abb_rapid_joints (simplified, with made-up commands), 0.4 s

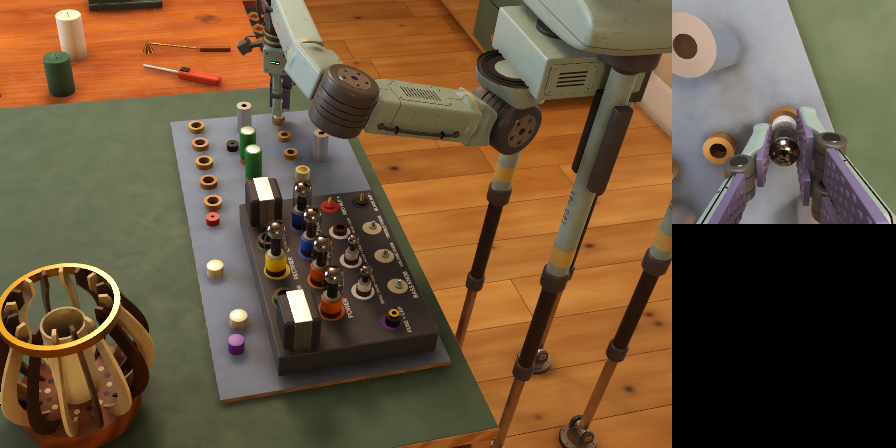R joints -19 107 83 107 71 92 -67, 596 -282 56, 0 0 -100, -38 -93 0, 18. Torso joints 550. Base. Camera 881 1125 952, -22 -73 -65, -97 24 6
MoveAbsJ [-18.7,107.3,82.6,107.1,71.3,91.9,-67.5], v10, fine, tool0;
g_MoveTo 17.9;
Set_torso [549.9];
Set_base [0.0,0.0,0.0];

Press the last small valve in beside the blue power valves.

MoveAbsJ [-26.4,109.4,76.9,110.2,67.2,95.1,-64.7], v150, fine, tool0;
g_MoveTo 0.0;
Set_base [-0.1,-0.1,0.0];
